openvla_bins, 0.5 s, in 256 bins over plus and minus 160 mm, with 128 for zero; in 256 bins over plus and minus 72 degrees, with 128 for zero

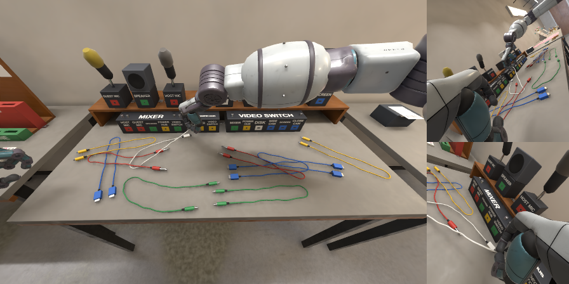R -89 -55 604, 1 69 72, -64 -55 54, 0, tips 24 46 133, 28 67 135, 9 55 87. L -570 90 431, 39 39 84, -67 74 -3, 14, tips 24 -34 133, 26 -82 136, 8 -54 93. Base. Head 0 45. Camera 479, 0 -71 -71

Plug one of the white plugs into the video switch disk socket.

217 129 135 131 121 122 0 128 128 128 128 128 128 128 128 128 128 128 128 128 128 128 30 128 128 128 128 128 128 128 128 128 128 128 128 128 128
